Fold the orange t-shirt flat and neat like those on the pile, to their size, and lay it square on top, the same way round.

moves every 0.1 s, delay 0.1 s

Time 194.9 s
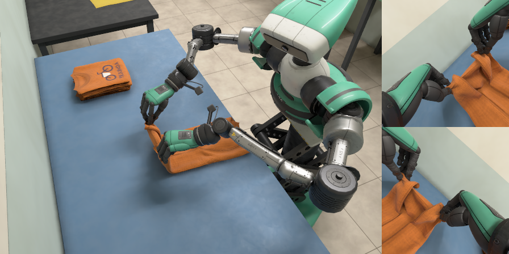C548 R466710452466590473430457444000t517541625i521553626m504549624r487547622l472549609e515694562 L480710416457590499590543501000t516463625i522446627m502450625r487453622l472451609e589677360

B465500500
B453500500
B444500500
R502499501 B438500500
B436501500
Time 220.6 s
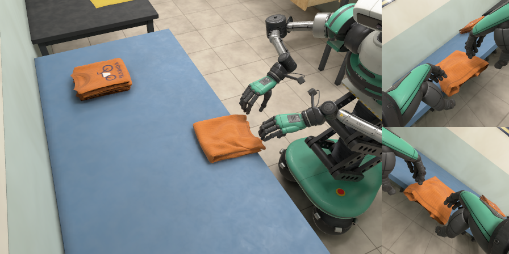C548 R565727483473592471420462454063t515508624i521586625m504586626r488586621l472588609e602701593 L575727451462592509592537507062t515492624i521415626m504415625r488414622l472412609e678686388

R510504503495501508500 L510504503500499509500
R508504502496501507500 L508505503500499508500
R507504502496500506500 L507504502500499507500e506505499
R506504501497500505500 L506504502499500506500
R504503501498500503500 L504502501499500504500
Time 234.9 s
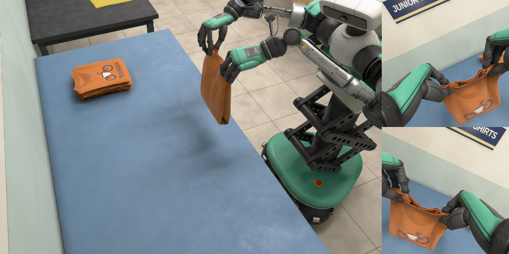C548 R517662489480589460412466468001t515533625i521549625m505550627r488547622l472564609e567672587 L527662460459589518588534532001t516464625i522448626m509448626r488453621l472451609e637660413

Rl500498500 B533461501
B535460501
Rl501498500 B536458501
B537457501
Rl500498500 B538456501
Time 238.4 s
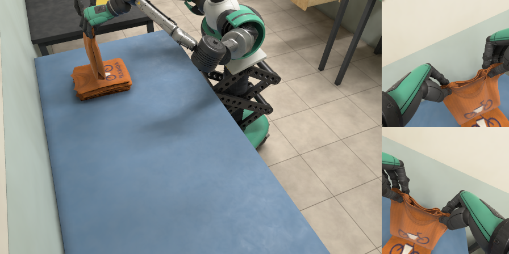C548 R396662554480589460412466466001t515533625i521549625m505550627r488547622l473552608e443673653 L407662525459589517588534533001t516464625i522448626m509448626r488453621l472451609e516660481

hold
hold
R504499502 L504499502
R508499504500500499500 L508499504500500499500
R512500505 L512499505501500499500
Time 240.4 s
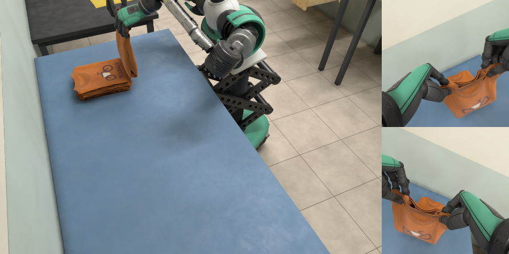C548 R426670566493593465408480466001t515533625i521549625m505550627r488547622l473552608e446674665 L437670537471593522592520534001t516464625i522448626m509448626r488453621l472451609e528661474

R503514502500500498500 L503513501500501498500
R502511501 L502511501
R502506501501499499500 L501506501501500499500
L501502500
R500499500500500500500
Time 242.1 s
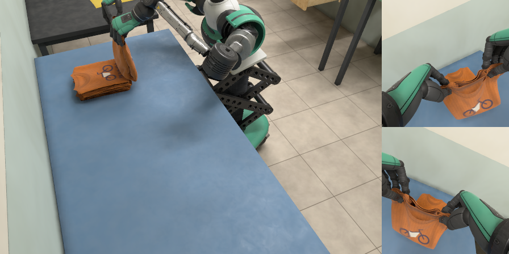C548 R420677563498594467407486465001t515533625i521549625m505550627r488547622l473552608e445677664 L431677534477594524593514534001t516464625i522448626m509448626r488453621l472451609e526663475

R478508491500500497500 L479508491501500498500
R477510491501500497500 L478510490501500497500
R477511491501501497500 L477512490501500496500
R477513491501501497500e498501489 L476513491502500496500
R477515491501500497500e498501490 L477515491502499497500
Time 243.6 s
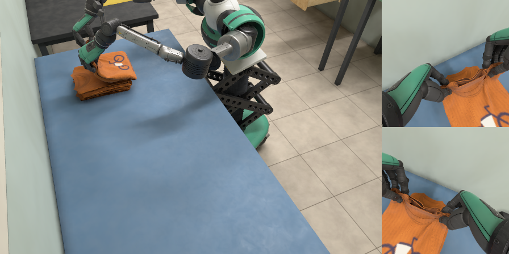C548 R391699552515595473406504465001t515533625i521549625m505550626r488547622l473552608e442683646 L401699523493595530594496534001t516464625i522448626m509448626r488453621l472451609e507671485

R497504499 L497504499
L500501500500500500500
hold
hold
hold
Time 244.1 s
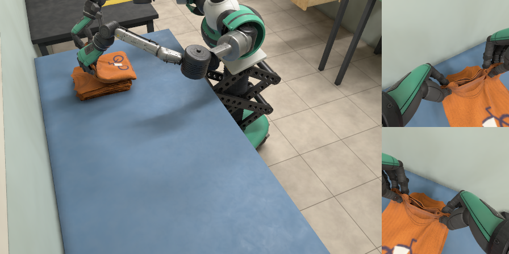C548 R389701552515595473406505465001t515533625i521549625m505550626r488547622l473552608e442684645 L400701523494595531594495535001t516464625i522448626m509448626r488453621l472451609e505672486

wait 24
R499502499500500499500 L498501499500500499500
R496504498 L496503498
R494506498501500499500 L493506498501500499500
R492507497501500498500 L492507497501500499500
R491508496501500498500 L491508497501500498500
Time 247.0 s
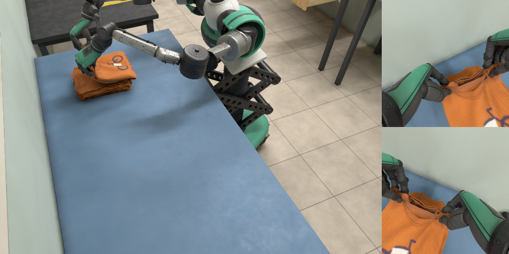C548 R388703551517595473406507465001t515533625i521549625m505550626r488547622l473552608e442684644 L398703522495595531594493535001t516464625i522448626m509448626r488453621l472451609e504673487

R491509496 L491509496500500498500
R490511496501500498500 L490511496500500498500
R490512496 L490513495501500498500
R490513496501500498500 L489513496501500498500
R490513497501501498500 L490513496501500498500
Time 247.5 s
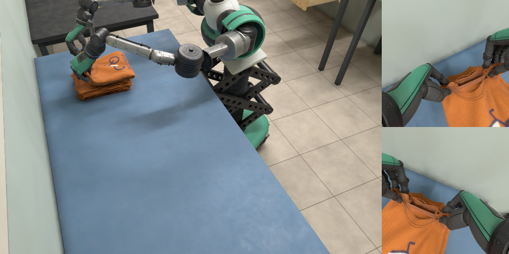C548 R382709549520595475407511465001t515533625i521549625m505550626r488547622l473552608e442685638 L393709520499595533593489534001t516464625i522448626m509448626r488453621l472451609e500675492

R491512497 L491512497
R492512497500500499500 L492512496500500498500
R493511497501500498500 L493510497
R494510498 L495510498501499499500
R496508498 L496509498501500499500
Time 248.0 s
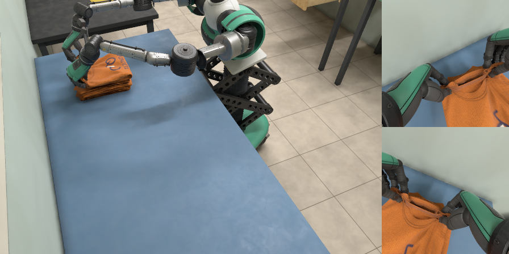C548 R378715547524594476407515466001t515533625i521549625m505550627r488547622l473552608e443686632 L389715518502594533593486534001t516464625i522448626m509448626r488453621l472451609e495677497

R497507499500500500500 L497507499
hold
R500502500
L500500499
hold
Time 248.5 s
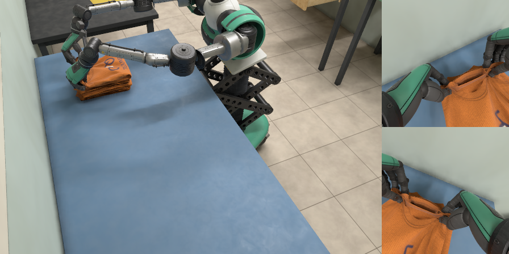C548 R377717547524594476407515466001t515534625i521549625m505550627r488547622l473552608e443686630 L388717518503594534593485534001t516464625i522448626m509448626r488453621l472451609e494679499

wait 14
L499500500
R499502500 L497501499
R498502499 L496501498
R498503499 L496502498
R498502499 L496502498
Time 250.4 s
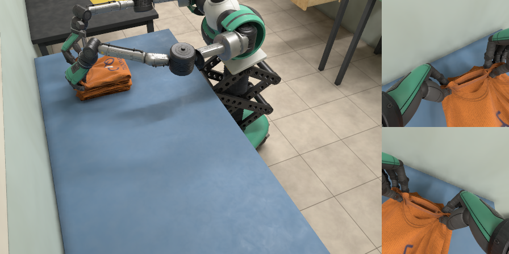C548 R377717547524594476407515466001t515534625i521549625m505550627r488547622l473552608e443686629 L387717517503594534593485534001t516464625i522448626m509448626r488453621l472451609e493679500

R498503500 L495502497
R498502500 L495501498
R498503500 L497501498
L498501499
hold
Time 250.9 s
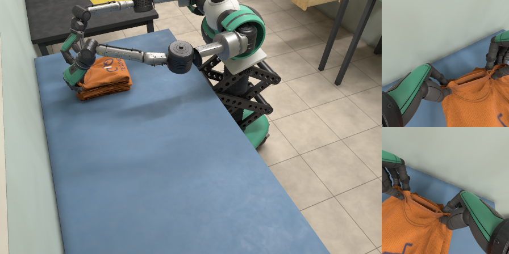C548 R376718547524594476407515466001t515534625i521550625m505550627r488547622l473552608e443686628 L385718516503594534593485534001t516464625i522448626m509448626r488453621l472451609e491679503

hold
hold
R498502500
R498502499500500501500t505538481i498481490m500489493r499504500l499503501 L499500499499500501500t504462481i497521490m496511494r499497501l499497500
R497501499499500503500t502517493i500499498m499504498r499511501l497511502 L497500499499500503500t501485493i498502498m496498498r500492500l498487501
R496501499498500505500t500494499i500516501m500516500r499521501l499517501 L496500498498500504500t500507499i499485499m497484500r499481501l499481501e504498495
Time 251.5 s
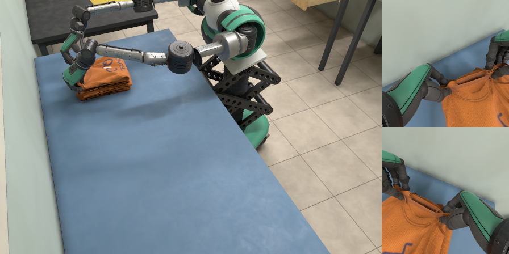C548 R376718546524594476407515466001t515534625i521550626m504551627r488548622l473553608e443686628 L385718516502594534593486534001t516464625i522448626m508448626r487452622l472451609e491679503

R495500499498500505500t500487500i500519500m501518499r500516500l500513500 L495499498498500505500t500515500i500483500m499485499r500478501l501481500
R495498498498500505500t500483500i499518498m501516498r501508499l501508500 L495497498498500505500t500518500i500483498m499484499r500486500
R496498498499500505500t500488501i500509499m500507499r501506499l501506500 L496498499499500505500t499511500i500491499m499493499r501493499l502493499
R496498498498500505500t500497500i500502500r500505500 L496498498499500505500t500503500i500498499m500497500
R496498498498500505500r500504500 L495498498498500505500t500499501i500501501
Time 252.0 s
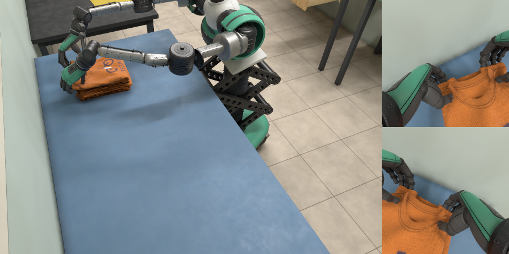C548 R373718546516595473406506465036t515521624i521572625m504572625r488567622l472571610e443687630 L382718515495595531594494534035t515479624i521428625m504429625r487429622l472428610e493679501

R494498498498500506500t500502500m500499500 L495498498497499506500
R494496498498500506500 L495497498498500506500
R495495498498500505500e499497504 L495495498498500505500
R496492498498500504500 L495492498
R496489499 L496489499499500503500
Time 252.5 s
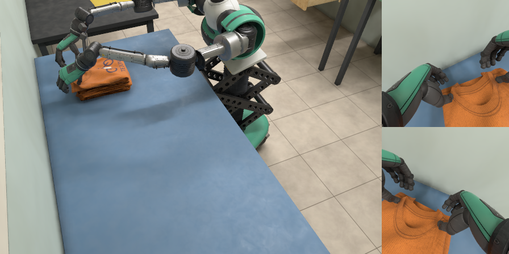C548 R370716544507595470406496465034t515522624i521571625m504571625r488571622l472573610e443688632 L379716514485595527594505535034t515478625i521429626m504429625r488428622l473426609e494679499

R498485500499500502500 L499485499499500503500
R501481502499500502500 L502481498
R505478505 L507478499500500501500
R508477508 L511477501
R512476510 L516476501500500499500e513487487
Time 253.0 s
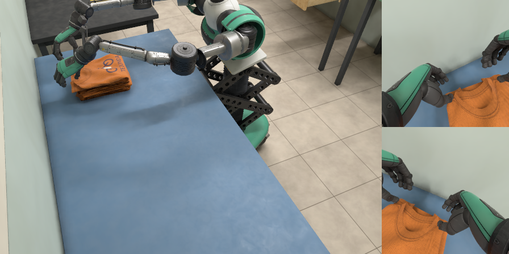C548 R370707545503595468407491465034t515522624i521571625m504571625r488571622l472573610e443685634 L379707513482595526593509535034t515478625i521429626m504429625r488428622l473426609e495677498

R516476511501500498500 L520476503
R517480511 L520480503501500498500
R515485509501500497500 L517485504501500497500
R511490506501500497500 L512490503501500497500
R507494504501500497500 L508494502501500498500
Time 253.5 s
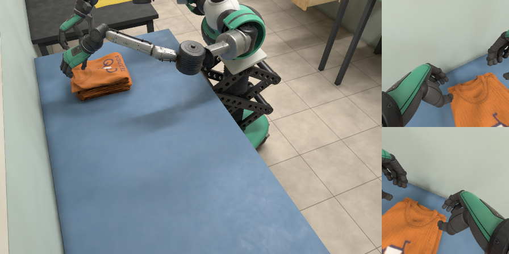C548 R377697550506595469406495466034t515522624i521571625m504571625r488571622l472573610e442682641 L389697515484595527594506535034t515478625i521429626m504429625r488428622l473426609e501671491

R504497502 L504497501
hold
hold
hold
Lt504498500i500496500m500500501
Lt527486498i502478499m500489503r499495501l499499500
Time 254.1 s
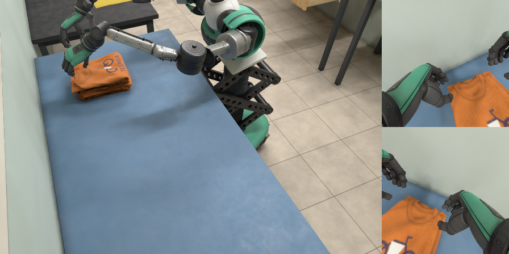C548 R379696551508595470406497466034t515522624i521571625m504571625r488571622l472573610e442681642 L390696515486595527594504535034t515478625i521429626m504429625r488428622l473426609e502670490

Lt547465485i503455492m499458501r498475501l497492499
Lt546447469i505439475m500438490r497453495l493479496
Lt520439457i504453474m500441480r496442481l490464487
Lt495451462i502477483m501461477r497459480l492466482
Lt485471478i501492492r499480485l495475482
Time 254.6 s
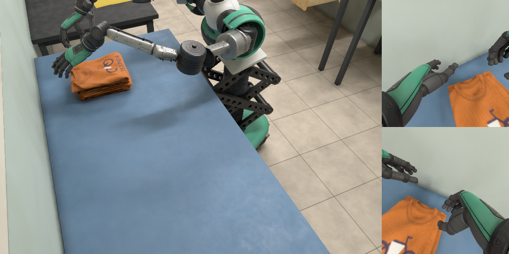C548 R379696551508595470406497466034t515522624i521571625m504571625r488571622l472573610e442681642 L390696515486595527594504535040t571415588i526362602m504360614r484371612l464396602e502670490

Li501496496m500491491r499491491l498487488
Lt494497499r500493493l499494493
L503500502499501500500m500498498l499498497
L507503504497501500500t499500500r500498498
L512505507496502501500
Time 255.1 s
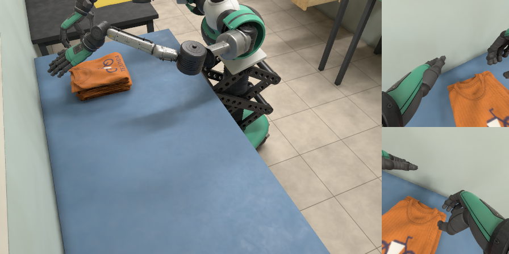C548 R379696551508595470406497466034t515522624i521571625m504571625r488571622l472573610e442681642 L391696515486595526594505534030t556396574i527356597m504346602r483355597l460378585e502670490

L516507510494503503500
L518510512492503503500
L520512514491504503500e514499488
L521514516491505504500e515499488
L522515516491505505500
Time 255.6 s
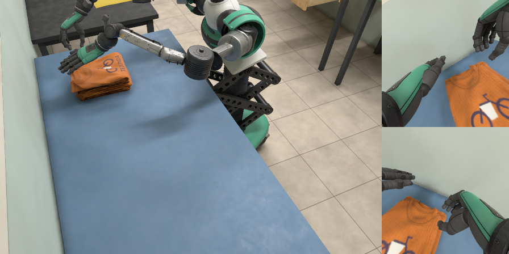C548 R379696551508595470406497465034t515522624i521571625m504571625r488571622l472573610e442681642 L399701520481597514595514528030t556396574i527356597m504346602r483355597l460377585e508671484

L522517516491505506500
L521519516491505506500
L519521515492506506500
L517520515493506506500
L516520514493506506500
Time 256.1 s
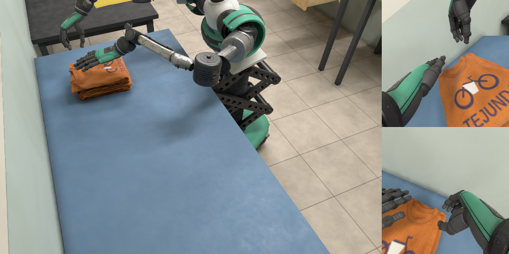C548 R379696551508595470406497466034t515522624i521571625m504571625r488571622l472573610e442681642 L409710527472596502595528517030t556396574i527356597m504346602r483355597l460377585e515674478

L514519513493506507500e507508495
L512519511495506506500e506508496
L510517509496505506500
L508515508496504505500
L506513507497504504500
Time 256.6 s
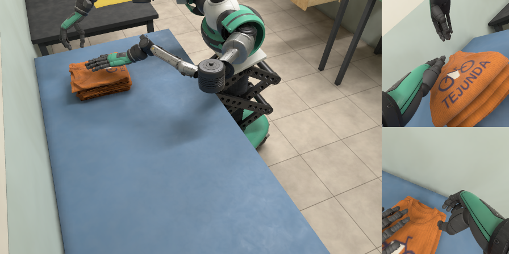C548 R379696551508595470406497466034t515522624i521571625m504571625r488571622l472573610e442681642 L416721534459591496591541502030t556396574i527356597m504346602r483355597l460377585e519679475

L503508504498503502500
L501504501499501501500
hold
hold
hold
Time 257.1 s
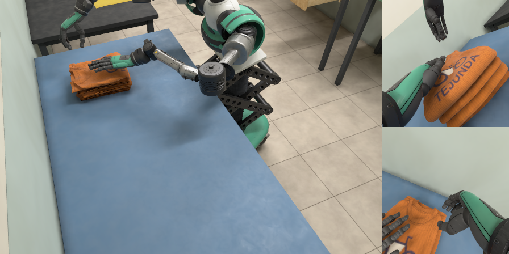C548 R379696551508595470406497466034t515522624i521571625m504571625r488571622l472573610e442681642 L417724535456590495590544499030t556396574i527356597m504346602r483355597l460377585e520682475

L500501500
L500504500
L501507501
L501509500
L500511500500500501500
L500512500
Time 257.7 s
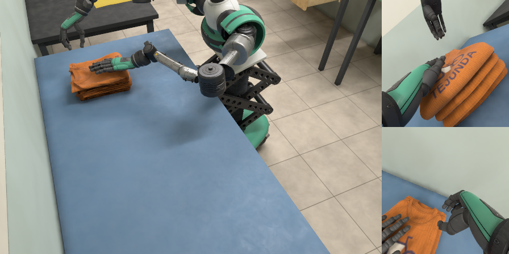C548 R379696551508595470406497466034t515522624i521571625m504571625r488571622l472573610e442681642 L417726535456590495590544499030t556396574i527356597m504346602r483355597l460377585e520683475

L500512500
L500511500e499503501
L500511500500500501500e499503501
L500510500
L500509500
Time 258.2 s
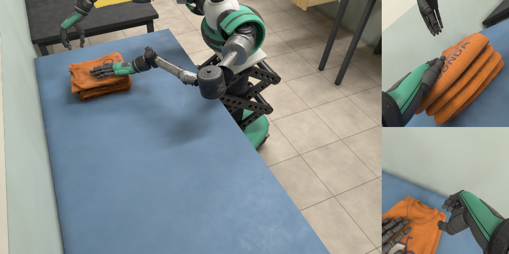C548 R379696551508595470406497466034t515522624i521571625m504571625r488571622l472573610e442681642 L417733535455589495589545499030t556396574i527356597m504346602r483355597l460377585e519686475

L500506500
hold
hold
hold
hold
hold
Lt499500501
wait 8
Lt500500499
hold
Lt501500499
Lt501500500
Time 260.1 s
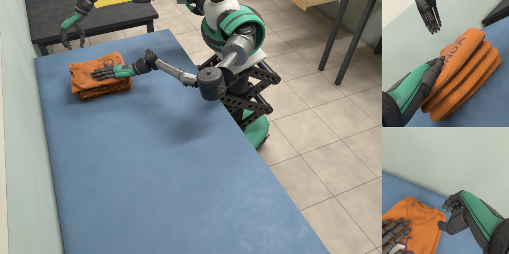C548 R379696551508595470406497466034t515522624i521571625m504571625r488571622l472573610e442681642 L417735535455589495589545499030t555396574i527356597m504346602r483355597l460377585e519688476

Lt499500500
hold
Lt498499500
Lt497499501
Lt497499501
hold
Lt499500500
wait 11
L501501501500500499500
L501502501501500498500
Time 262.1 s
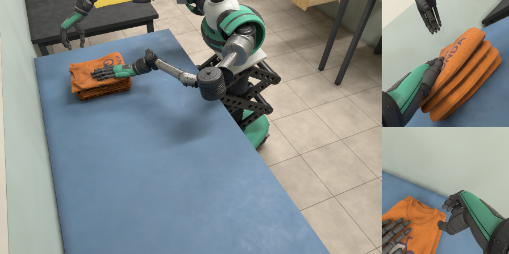C548 R379696551508595470406497466034t515522624i521571625m504571625r488571622l472573610e442681642 L417735535455589495589545499029t551395574i527356597m504346602r483355597l460377585e519688476

L501502501501500497500
L501502500501500498500
L501502500501500498500
Li500500499
Li500501499m500501501
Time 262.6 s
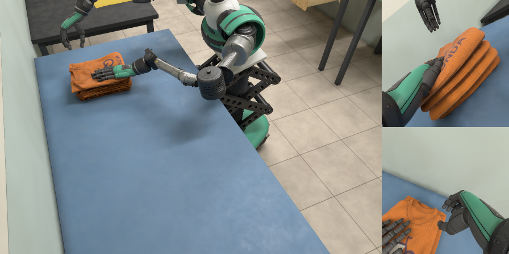C548 R379696551508595470406497466034t515522624i521571625m504571625r488571622l472573610e442681642 L417736535458591496591542499029t551395574i527356596m504346601r483355597l460377585e519687476

L500499500i500501499
L501497500i500501499
L502493500i500501498
L502488500
L503482500t502500500i500498495
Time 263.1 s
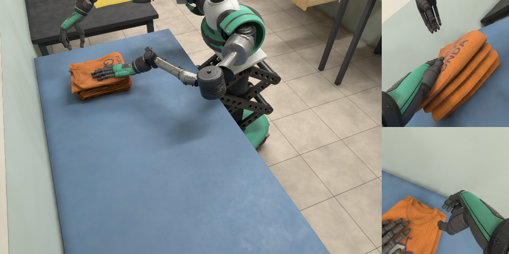C548 R379696551508595470406497466034t515522624i521571625m504571625r488571622l472573610e442681642 L418734535458591497591542499028t551395574i526358598m504347602r483355597l460377585e519687475

L503479499t504501500i500498498
L503477499i500499500e503486498
L503475500t502501500i500500502
L504476500
L503478499
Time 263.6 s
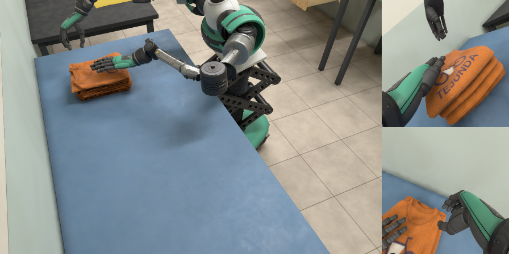C548 R379696551508595470406497466034t515522624i521571625m504571625r488571622l472573610e442681642 L419723535458591496591542499030t555396574i527356596m504347602r483355597l460377585e521681474

L503483499
L502488500
L501494500
hold
hold
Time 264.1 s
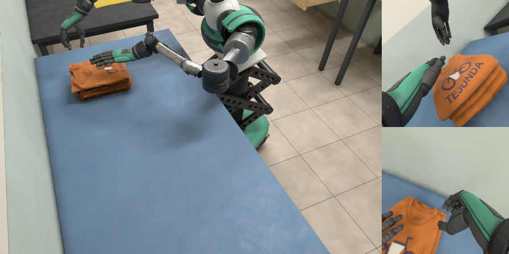C548 R379696551508595470406497466034t515522624i521571625m504571625r488571622l472573610e442681642 L421716535458591496591542499030t555396574i526356597m504347602r483355597l460377585e523678474

hold
R499495504500498501500t500494500i500506500m500506500r500506500l500506500 L499500503
R498491508501496501500t500489500i500511500m500512500r500512500l500511500 L498500506500499500500
R497487512502494502500t500484500i500516500m500516500r500514500l500516499 L496500509
R497485516502493502500t500486500i500514500m500514500r500514500l500513498 L495500510501499500500
R498484519502493502500 L495501512501498500500
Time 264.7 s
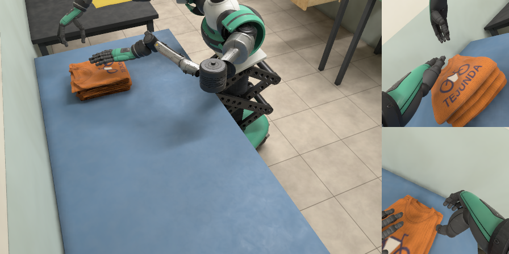C548 R378692555507596472409495459061t515509624i521585626m504585625r488584622l472588609e442680643 L419716537459591496591542500030t555396574i526356597m504347602r483355597l460377585e520678475

R499484522503492502500e501491513 L495502513e486498508
R500484524503491503500 L494502514500498500500
R501486525503491503500l501499501 L493503514500497500500
R504488526503491502500 L493504515501497500500
R506489528503492502500l500500501 L492505515501497501500
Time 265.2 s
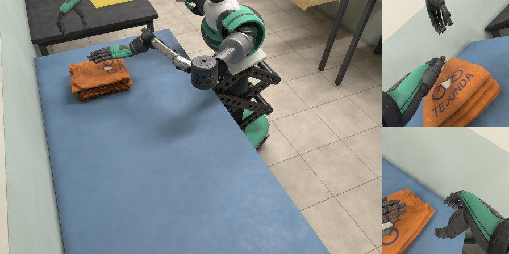C548 R378684567507597478416494446073t515503624i521591626m504591625r487591622l473592608e442677650 L416718544459591495591541505030t555396574i526356597m504347602r483355597l460377585e513678479

R508490528502492502500l500501500 L492506516500497501500
R510492527502493502500 L491507517501496501500
R510494524502494501500 L491509517501495500500
R510495521502495501500 L490511516501495500500e482504517
R509497517502496501500 L492512513500496501500e486504515
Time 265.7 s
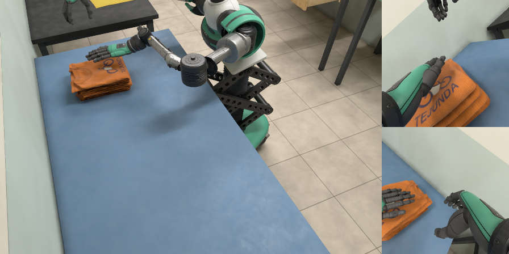C548 R383680581505598483424493435073t515503624i521591626m504591625r487591622l473592608e444677661 L411722553459591494590542512030t555396574i526356597m504347602r483355597l460377585e504681487

R507498514501497501500 L495513509500498501500e491506510
R505499508501498500500 L498513505e495507506
L499514502e497507503
L499514500
L500515501
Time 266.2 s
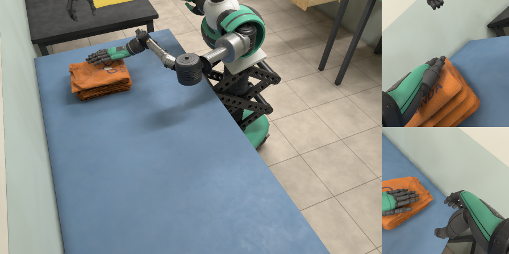C548 R385680586505599485427494432073t515503624i521591626m504591625r487591622l473592608e446678666 L409729556458591493589543515030t555396574i526356597m504347602r483355597l460377585e499684492

R500499500 L500512501
L501511501
L501510500
L500508500
L500505500
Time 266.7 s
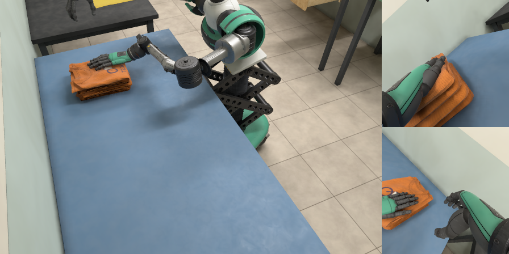C548 R385680586505599485427494432073t515503624i521591626m504591625r487591622l473592608e446678666 L409735557458590493589543515030t555396574i526356597m504347602r483355597l460377585e499688492

hold
hold
hold
L500495500i500501501
L500489500
L500484500t501500500e500489499
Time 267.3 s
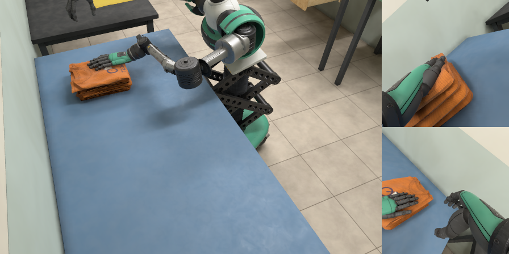C548 R385680586505599485427494432073t515503624i521591626m504591625r487591622l473592608e446678665 L409734557458590493589543515030t555396574i526357597m504347602r483355597l460377585e499688492

L500481500
L501478499
L502477498t499500500
L504476494501500499500t499500500
L506475489501501498500e510485489
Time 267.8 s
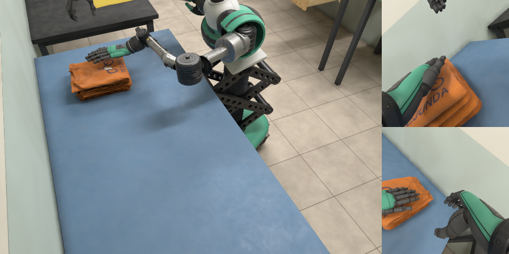C548 R385680586505599485427494432073t515503624i521591626m504591625r487591622l473592608e446678665 L409725556458590493589543515029t556396574i526357597m504347602r483355597l460377585e500683491

L509474483501502497500
L512473479501503496500
L514473477502504495500
L514473475502504495500
L513474474502503495500
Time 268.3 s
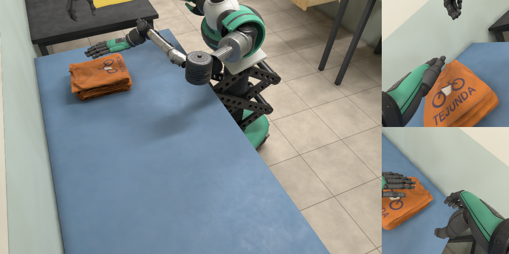C548 R385680586505599485427494432073t515503624i521591626m504591625r487591622l473592608e446678665 L415711546464593497593536511029t555396574i526357597m504347602r483355597l460377585e508676483

L513475473501503496500e526486485
L514476472501503496500
L514477471502503495500
L514479470502503495500
L514480469502504495500
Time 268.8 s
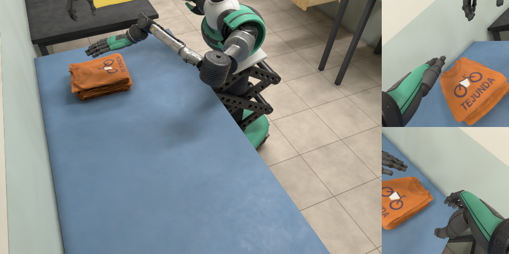C548 R385680586505599485427494432073t515503624i521591626m504591625r487591622l473592608e446677666 L422698531472596502596528506029t555396574i526357597m504347602r483355597l460377585e522671475

L514481470502504495500
L514482470501503496500
L513484471501503496500
L513486472501503495500
L512487473502503495500
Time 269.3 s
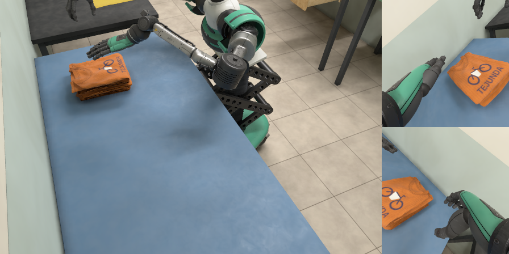C548 R385680586505599485427494432073t515503624i521591626m504591625r487591622l473592608e446677666 L430689516480598506598520501029t555396574i526357597m504347602r483355597l460377585e533670470

L512489475502503496500e513498497
L511490477501503497500e511497498
L510491478501502497500e510499498
L509492480501502497500e506499499
L508494483501502497500
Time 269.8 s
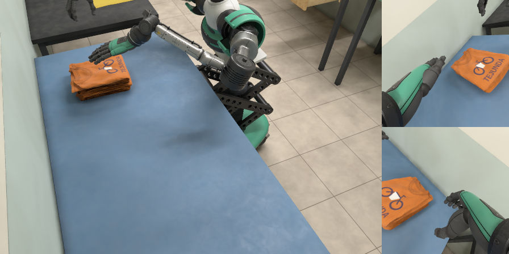C548 R385680586505599485427494432073t515503624i521591626m504591625r487591622l473592608e446677666 L435684503487599509599513496029t555396574i526357597m504347602r483355597l460377585e540670469

L506495485501501497500
L505497488500501498500
L503498494500501499500
hold
hold
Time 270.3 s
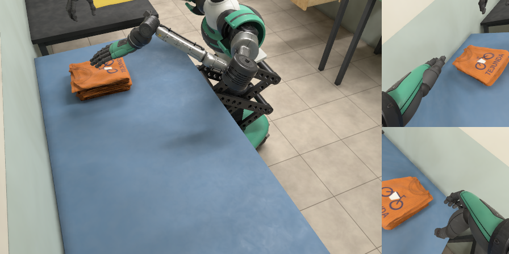C548 R385680586505599485427494432073t515503624i521591626m504591625r487591622l473592608e446678666 L438682497491599510599510494029t555396574i526357597m504347602r483355597l460377585e542670468

hold
hold
hold
hold
hold
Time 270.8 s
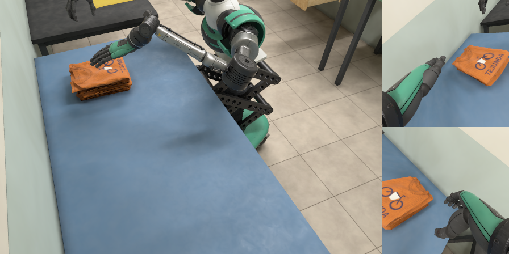C548 R385680586505599485427494432073t515503624i521591626m504591625r487591622l473592608e446678666 L438682497491599510599510494029t555396574i526357597m504347602r483355597l460377585e542670468

hold
hold
